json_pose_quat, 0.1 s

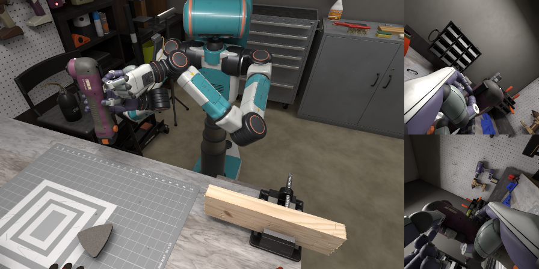R 593 -189 271, 94 3 34, 3 -100 1, 44, tips 14 18 122, 21 79 123, 4 74 123, -13 74 119, -28 93 103. L 573 -162 332, 37 -93 -6, -93 -37 -2, 0, tips 17 -38 104, 19 -62 106, 7 -32 69, -8 -29 64, -17 -31 56. Camera 1033 293 634, -72 -26 -64, -35 94 1
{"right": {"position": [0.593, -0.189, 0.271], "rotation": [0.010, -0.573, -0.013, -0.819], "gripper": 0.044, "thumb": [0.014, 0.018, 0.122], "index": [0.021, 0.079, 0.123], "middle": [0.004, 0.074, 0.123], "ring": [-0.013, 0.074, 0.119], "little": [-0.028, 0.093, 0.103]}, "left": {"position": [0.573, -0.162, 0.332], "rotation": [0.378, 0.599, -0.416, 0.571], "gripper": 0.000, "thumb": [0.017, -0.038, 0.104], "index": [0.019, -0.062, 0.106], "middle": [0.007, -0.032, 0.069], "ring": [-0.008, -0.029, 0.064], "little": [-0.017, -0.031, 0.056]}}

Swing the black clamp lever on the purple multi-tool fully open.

{"right": {"position": [0.592, -0.188, 0.274], "rotation": [0.011, -0.573, -0.014, -0.819], "gripper": 0.029, "thumb": [0.020, 0.052, 0.111], "index": [0.021, 0.064, 0.122], "middle": [0.004, 0.058, 0.118], "ring": [-0.012, 0.069, 0.119]}, "left": {"position": [0.570, -0.157, 0.332], "rotation": [0.377, 0.599, -0.415, 0.571], "thumb": [0.021, -0.058, 0.089], "index": [0.023, -0.042, 0.093], "ring": [-0.009, -0.029, 0.062], "little": [-0.016, -0.031, 0.057]}}
